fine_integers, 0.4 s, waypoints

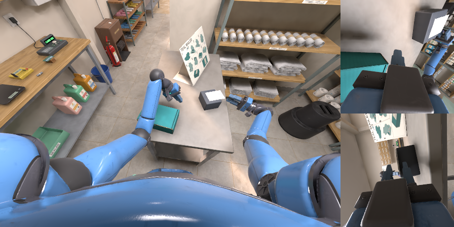R 630 -372 74, 50 87 0, 0 0 -100, 30. L 567 -34 108, 2 -59 -81, -1 -81 59, 0. Base. Camera 100 3 669, 54 3 -84, 6 -100 0
63032,-37227,7426,-15352,4098,-4030,3000,56670,-3356,10793,25157,-94,318,0,0,0,0

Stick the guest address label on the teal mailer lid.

63416,-33725,7364,-15361,4019,-3969,3000,56669,-3318,10780,25153,-93,316,0,-9,10,2
